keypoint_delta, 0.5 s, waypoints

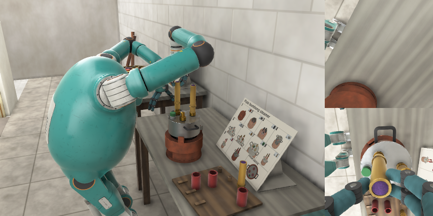R 65 392 1320, 1 100 -1, 96 -1 29, 19, tips 0 -18 145, 12 17 147, -12 18 146. L -11 579 1503, 0 100 2, 67 -1 74, 126, tips 0 95 132, 12 -93 134, -12 -93 134. Base. Camera 769, -1 37 93, 100 2 0

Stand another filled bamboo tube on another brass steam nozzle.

R500512500515501504486501495t500510497i500491497m500492497 L500500500t500501499i500499500m500499500 B500500500
